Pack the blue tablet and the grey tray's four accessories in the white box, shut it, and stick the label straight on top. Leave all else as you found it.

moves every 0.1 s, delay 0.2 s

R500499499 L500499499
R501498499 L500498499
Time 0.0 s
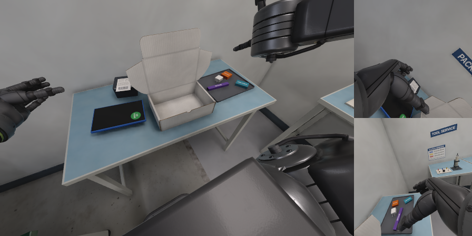C552 R560542353485558580598500519081t513490603i518589604m503590605r489590602l476588586e595492267 L425547313554514583584486448080t513510603i518411604m503411605r489410602l476412586e379576216 E473551

R501494499e500494501 L500494499e500494500
R501487499e500487501 L501487499e500488500
R500480499e500479501 L501480499e500480500
R500473499e500475500 L501473499e500475501
R500467499e500472498 L500467499e499471503
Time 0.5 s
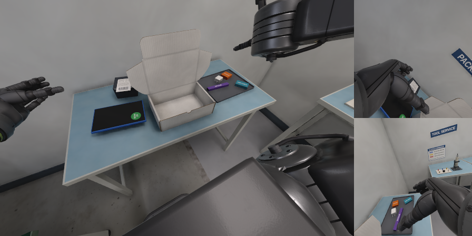C552 R560541353485558580598500519081t513490603i518589604m503590605r489590602l476588586e595492267 L425547313554514583584486448080t513510603i518411604m503411605r489410602l476412586e379575216 E473551

R501465499e500471497 L500465499e499470503
R501467499e500471498 L500467499e500470502
R500470498e500471500 L501469499e500471501
R500471499e500471500 L501471499e500471500
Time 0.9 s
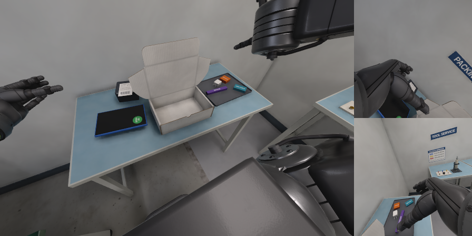C552 R560540353485558580598500519081t513490603i518589604m503590605r489590602l476588586e595491266 L425545313554514583584486448080t513510603i518411604m503411605r489410602l476412586e379574217 E473551

R500472499e500472501 L501472499e500472499
R501472499e500472500 L500472499e500473500
R501473499e500472501 L500473499e500473499
R501472499e500472501 L500472499e500473499
